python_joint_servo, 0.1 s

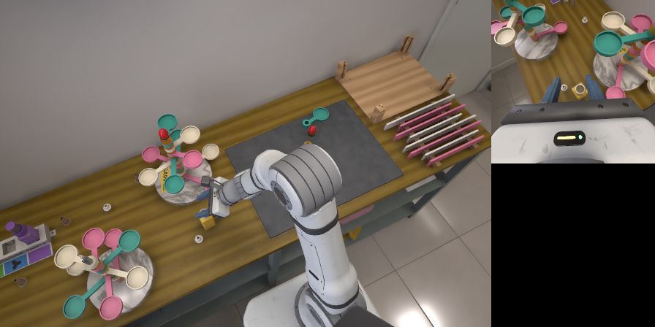R joints -10 20 137 99 36 34, 476 202 202, 30 64 -71, 90 -43 0, 48. Torso joints 611. Base. Camera 33 199 1193, 46 -17 -87, -42 -91 -5
arm.servo_j([-0.171, 0.347, 2.385, 1.728, 0.623, 0.588])
arm.gripper.move(0.048)
torso.move(0.611)
base.move(0.000, 0.000, 0.000)

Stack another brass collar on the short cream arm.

arm.servo_j([-0.025, 0.388, 2.398, 1.715, 0.663, 0.505])
